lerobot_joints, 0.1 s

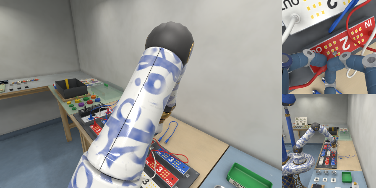R joints -10 37 18 108 22 32 -34, 462 275 57, -4 39 -92, 78 59 22, 5, tips 0 -12 134, 5 3 128, -10 8 134. Torso joints 573. Base. Camera 46 -135 538, 62 69 -37, 75 -66 1
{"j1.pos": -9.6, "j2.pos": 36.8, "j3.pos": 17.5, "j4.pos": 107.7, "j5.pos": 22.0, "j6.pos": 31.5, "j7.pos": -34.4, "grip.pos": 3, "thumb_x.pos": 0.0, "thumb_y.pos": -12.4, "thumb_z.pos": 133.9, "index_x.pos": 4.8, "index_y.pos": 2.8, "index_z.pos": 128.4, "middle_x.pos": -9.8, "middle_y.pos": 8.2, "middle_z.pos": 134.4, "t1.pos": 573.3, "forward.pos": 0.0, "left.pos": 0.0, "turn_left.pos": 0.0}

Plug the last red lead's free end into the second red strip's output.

{"j1.pos": -1.5, "j2.pos": 39.7, "j3.pos": 23.8, "j4.pos": 108.0, "j5.pos": 27.8, "j6.pos": 31.8, "j7.pos": -41.4, "grip.pos": 0, "thumb_x.pos": 0.0, "thumb_y.pos": -5.5, "thumb_z.pos": 128.9, "index_x.pos": 3.7, "index_y.pos": 2.3, "index_z.pos": 128.8, "middle_x.pos": -2.8, "middle_y.pos": 1.7, "middle_z.pos": 128.1, "t1.pos": 573.4, "forward.pos": 0.0, "left.pos": -0.1, "turn_left.pos": 0.0}
